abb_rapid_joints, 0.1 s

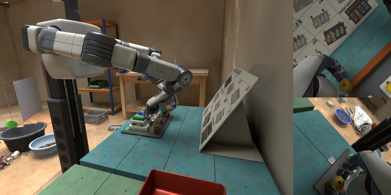R joints 80 10 -104 59 110 -102 -147, 515 -85 863, -1 1 -100, -96 -27 0, 29, tips 15 25 124, 24 68 126, 7 69 125, -10 41 66, -21 39 59. L joints 74 43 -102 115 31 -64 80, 511 113 862, 0 0 -100, -98 18 0, 29, tips 15 -25 124, 24 -69 126, 6 -69 126, -10 -40 66, -22 -39 60. Torso joints 724. Base. Camera 734 -684 1138, -38 89 -25, 92 38 -5
T_ROB_R: MoveAbsJ [79.9,10.0,-104.1,58.7,110.4,-102.2,-147.3], vmax, fine, tool0;
T_ROB_R: g_MoveTo 29.0;
T_ROB_R: Set_thumb [14.6,24.6,124.3];
T_ROB_R: Set_index [23.9,68.4,125.6];
T_ROB_R: Set_middle [6.5,68.7,125.3];
T_ROB_R: Set_ring [-9.7,40.6,66.4];
T_ROB_R: Set_little [-21.4,38.9,59.4];
T_ROB_L: MoveAbsJ [73.6,42.6,-101.5,115.2,31.0,-64.0,80.1], vmax, fine, tool0;
T_ROB_L: g_MoveTo 29.3;
T_ROB_L: Set_thumb [14.5,-24.6,124.3];
T_ROB_L: Set_index [23.7,-69.1,125.7];
T_ROB_L: Set_middle [6.1,-68.5,125.5];
T_ROB_L: Set_ring [-9.9,-39.9,66.2];
T_ROB_L: Set_little [-21.6,-39.1,59.6];
Set_torso [723.8];
Set_base [0.0,0.0,0.0];

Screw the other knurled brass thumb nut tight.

T_ROB_R: MoveAbsJ [81.4,7.3,-107.5,61.2,104.3,-104.6,-160.3], vmax, fine, tool0;
T_ROB_R: g_MoveTo 28.5;
T_ROB_R: Set_thumb [14.6,24.7,124.3];
T_ROB_R: Set_index [23.8,67.7,125.6];
T_ROB_R: Set_middle [6.5,68.3,125.3];
T_ROB_R: Set_ring [-9.7,40.7,66.5];
T_ROB_R: Set_little [-21.2,38.8,59.4];
T_ROB_L: MoveAbsJ [69.7,34.8,-97.0,113.0,30.5,-86.7,102.0], vmax, fine, tool0;
T_ROB_L: g_MoveTo 29.1;
T_ROB_L: Set_thumb [14.5,-24.8,124.3];
T_ROB_L: Set_index [23.7,-69.2,125.7];
T_ROB_L: Set_middle [6.1,-68.0,125.4];
T_ROB_L: Set_ring [-9.9,-40.0,66.3];
T_ROB_L: Set_little [-21.3,-39.1,59.6];
Set_base [0.0,-0.1,0.0];
